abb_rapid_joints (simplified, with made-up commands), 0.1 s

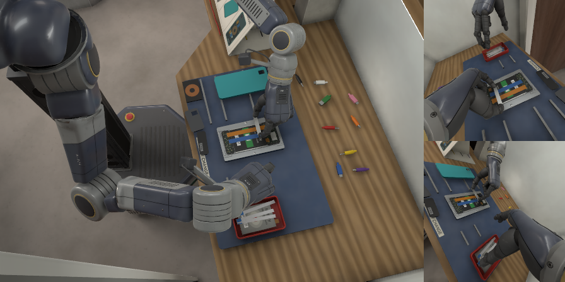R joints 86 38 -56 99 66 -95 -50, 403 -375 118, 0 0 -100, 77 64 0, 96, tips 15 -12 123, 24 105 124, 6 106 125, -10 41 65, -21 39 60. L joints -9 67 -81 45 104 -56 -34, 455 -191 60, -31 -5 -95, -16 99 0, 29, tips 15 -17 124, 16 -77 125, 6 -45 62, -10 -42 56, -22 -42 51. Torso joints 648. Base. Camera 342 -577 920, -2 37 -93, 100 -5 -4
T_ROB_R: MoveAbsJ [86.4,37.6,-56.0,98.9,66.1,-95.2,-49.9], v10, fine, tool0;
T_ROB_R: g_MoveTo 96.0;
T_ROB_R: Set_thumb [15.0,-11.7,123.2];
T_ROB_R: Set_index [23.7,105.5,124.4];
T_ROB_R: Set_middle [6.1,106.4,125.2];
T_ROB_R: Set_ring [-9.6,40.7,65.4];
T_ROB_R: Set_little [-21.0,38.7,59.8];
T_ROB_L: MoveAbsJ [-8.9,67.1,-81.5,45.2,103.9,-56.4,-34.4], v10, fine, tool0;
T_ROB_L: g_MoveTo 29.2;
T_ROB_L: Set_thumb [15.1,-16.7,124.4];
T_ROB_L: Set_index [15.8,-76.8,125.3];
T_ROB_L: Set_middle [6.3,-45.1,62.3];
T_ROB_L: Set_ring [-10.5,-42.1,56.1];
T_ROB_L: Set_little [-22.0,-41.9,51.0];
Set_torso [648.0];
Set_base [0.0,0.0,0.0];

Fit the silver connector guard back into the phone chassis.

T_ROB_R: MoveAbsJ [86.4,37.5,-56.0,99.1,66.1,-95.2,-49.8], v10, fine, tool0;
T_ROB_R: Set_thumb [15.0,-11.3,123.3];
T_ROB_R: Set_index [23.9,104.9,124.6];
T_ROB_R: Set_middle [6.2,106.6,125.2];
T_ROB_R: Set_ring [-9.6,40.7,65.5];
T_ROB_R: Set_little [-20.7,38.6,59.7];
T_ROB_L: MoveAbsJ [-14.6,67.9,-78.2,34.8,105.8,-57.9,-40.2], v500, fine, tool0;
T_ROB_L: g_MoveTo 13.8;
T_ROB_L: Set_thumb [16.6,-34.5,120.8];
T_ROB_L: Set_index [17.2,-59.7,121.9];
T_ROB_L: Set_middle [6.3,-45.1,62.2];
T_ROB_L: Set_ring [-10.0,-41.7,56.6];
T_ROB_L: Set_little [-21.5,-41.9,50.8];
